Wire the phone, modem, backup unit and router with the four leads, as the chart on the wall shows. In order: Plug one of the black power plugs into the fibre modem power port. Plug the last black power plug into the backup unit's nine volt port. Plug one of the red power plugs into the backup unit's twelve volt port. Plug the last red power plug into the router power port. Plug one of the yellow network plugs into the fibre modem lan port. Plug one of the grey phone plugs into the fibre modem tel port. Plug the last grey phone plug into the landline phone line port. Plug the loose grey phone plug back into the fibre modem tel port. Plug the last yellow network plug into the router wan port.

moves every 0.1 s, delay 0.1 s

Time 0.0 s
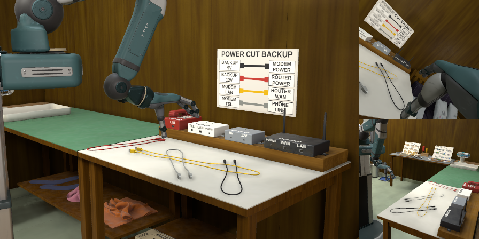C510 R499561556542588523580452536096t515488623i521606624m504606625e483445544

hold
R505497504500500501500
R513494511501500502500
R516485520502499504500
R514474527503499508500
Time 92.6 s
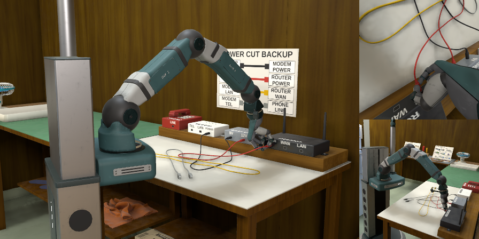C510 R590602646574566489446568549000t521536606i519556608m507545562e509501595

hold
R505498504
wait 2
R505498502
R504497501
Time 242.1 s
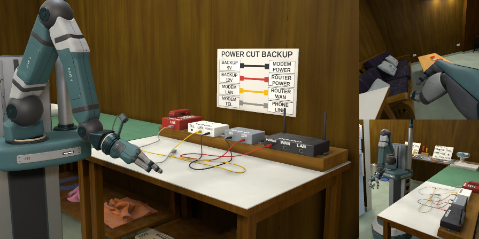C510 R485588535579559519530491405012t515528624i515566626m506543574e410479565

R522502567500484500500
R518502568500484500500
R515503568501484500500
R510503569501484500500
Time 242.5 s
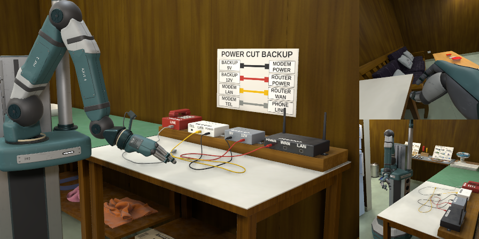C510 R493589562572559536550491414012t515528624i515566626m506543574e414479574

R507503570500484500500
R502502570500483500500
R499502569500484500500
R495503570501484500500
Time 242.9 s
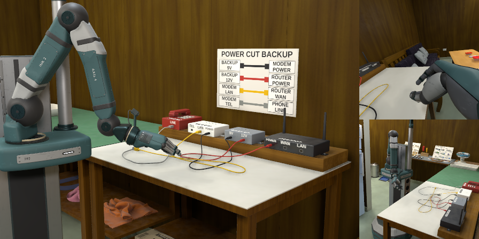C510 R494590589562559551568491427012t515528624i515566626m506543574e416480584

R493503570501484500500
R498503569501484500500
R504503569500484500500
R508503570500485500500
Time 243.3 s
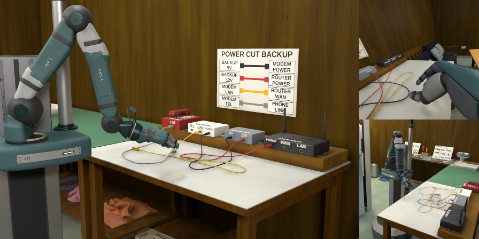C510 R493591617550559564582491444012t515528624i515566626m506543574e418482594

R508503570501486500500
R508504570501486500500
R508505570500487500500
R508505570500487500500
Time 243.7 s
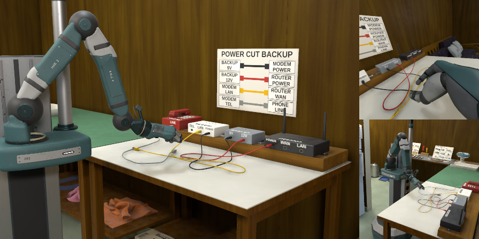C510 R496593645536559572592491461012t515528624i515566626m506543574e420486605

R507506567500489500500
R506508559500491500500
R505510548500493500500
R502513530500496500500
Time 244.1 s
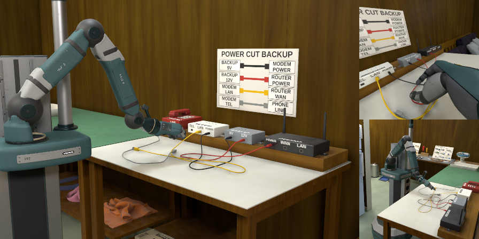C510 R499596670525559577596492475012t515528624i515566626m506543574e423492615

R501515515501498500500
R500510505
hold
hold
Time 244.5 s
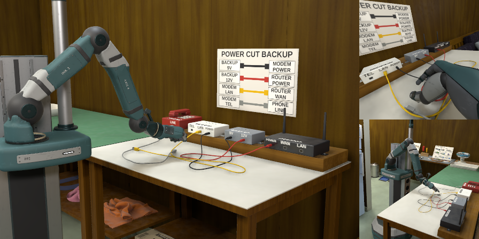C510 R499601676523558578597492478012t515528624i515566626m506543574e425496618

R500500500
hold
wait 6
R497502501499499499500t500501500i500499500
R492505502499498497500i500498500
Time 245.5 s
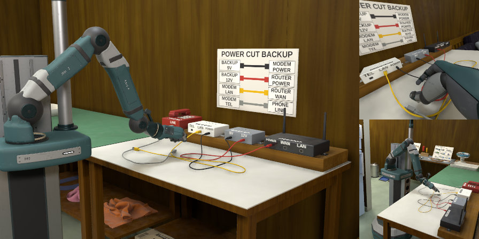C510 R499601676523559578597491478012t515528624i515566626m506543574e425496618

R488509504499497497500t501509498i501490498m500500499
R487511505499497497500t500503500i500497500m500501500
R491512506500497497500t501508498i501491498m500500499
R496513505t500498501i500503501m500500501
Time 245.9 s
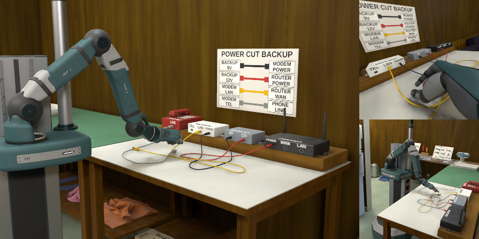C510 R494605678522558578597487482003t515534624i516560625m506544574e427499621

R499511504
R500508502
R500504501
hold
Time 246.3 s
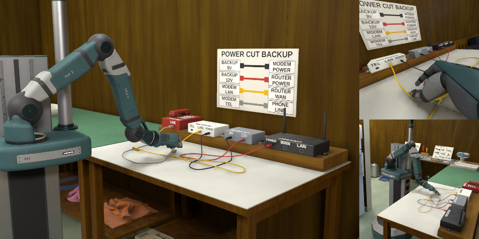C510 R494609679522558578598486483006t515532624i516562626m506543575e428502623

hold
hold
R499501500
R498502500
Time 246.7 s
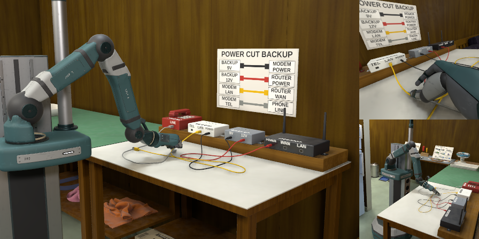C510 R494609679522558578598486483006t515532625i516562626m506543575e428503623

R498504500
R498504500
R498504501
R498504501
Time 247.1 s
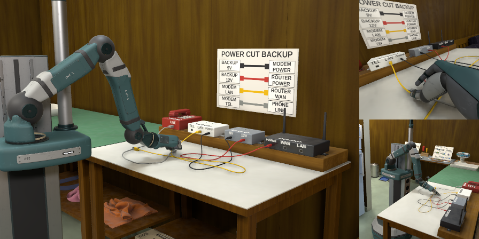C510 R493611679522558578598486483006t515532625i516562626m506543575e429504624

R499505500500500500500
R499505500
R500505500
R500504500
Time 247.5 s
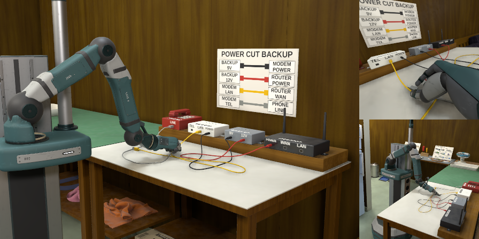C510 R493613679522558579598486483006t515532625i516562626m506543575e430505624

hold
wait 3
R499501500t499506500i500494500
hold
Rt499506500i500493500
